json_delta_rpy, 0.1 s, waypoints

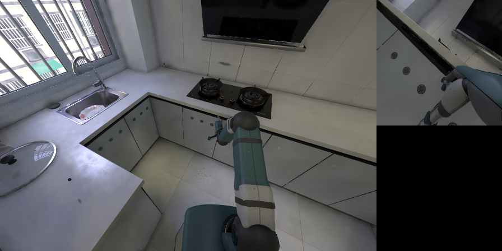R 754 21 678, 58 0 -82, 82 1 58, 90, tips 15 -12 123, 21 42 63, 5 144 111. Base. Head 6 46. Camera 19 181 1434, 69 7 -72, 10 -100 0

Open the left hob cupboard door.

{"arm": {"position": {"x": -10.0, "y": 1.2, "z": -3.2}, "rotation": {"roll": -0.2, "pitch": 7.5, "yaw": 0.0}, "grip": 0.80, "thumb": {"thumb_x": -0.3, "thumb_y": 0.2, "thumb_z": 0.1}, "index": {"index_x": 0.0, "index_y": 0.0, "index_z": -0.1}, "middle": {"middle_x": -1.0, "middle_y": -11.0, "middle_z": 8.0}}, "base": {"forward": 0.1, "left": 0.0, "turn_left": -0.1}, "head": {"pan": -0.1, "tilt": 0.0}}
